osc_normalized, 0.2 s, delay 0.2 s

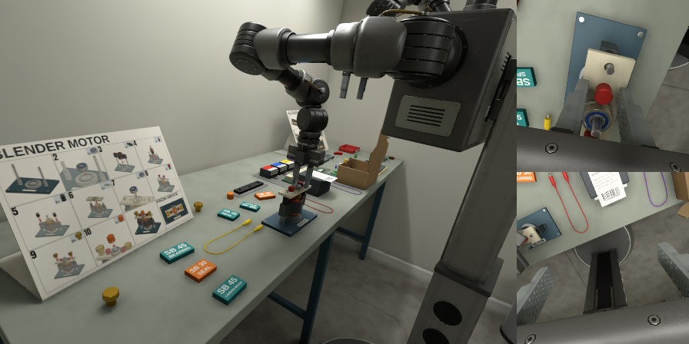R 376 -94 416, 0 0 -100, 0 -100 0, 110. L 357 150 129, 0 0 -100, -98 -19 0, 31. Base. Camera -152 878 447, 66 -68 -32, -68 -72 11

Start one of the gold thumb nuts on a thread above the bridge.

[0.000, 0.000, 0.000, 0.000, 0.000, 0.000, -1.00, 0.002, 0.008, 0.092, 0.000, 0.000, 0.000, 0.14, 0.000, 0.000, 0.000]
